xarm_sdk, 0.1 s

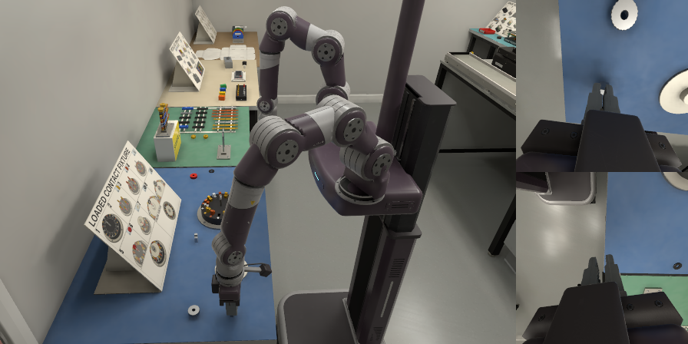R 275 -262 121, 0 0 -100, 98 19 0, 14. L 410 358 35, 0 0 -100, -6 -100 0, 7. Base. Camera 374 963 877, -4 -83 -56, -100 5 0
right.set_servo_cartesian([275.4, -262.2, 121.4, -179.8, -0.2, 100.9])
right.set_gripper_position(127)
left.set_servo_cartesian([410.4, 357.7, 34.8, -179.7, -0.2, -3.5])
left.set_gripper_position(64)
base.move(0.0, 0.0, 0.0)

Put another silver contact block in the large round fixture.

right.set_servo_cartesian([275.6, -261.8, 121.5, -179.8, -0.2, 100.9])
left.set_servo_cartesian([412.3, 345.0, 53.7, -179.7, -0.3, -3.5])
left.set_gripper_position(0)
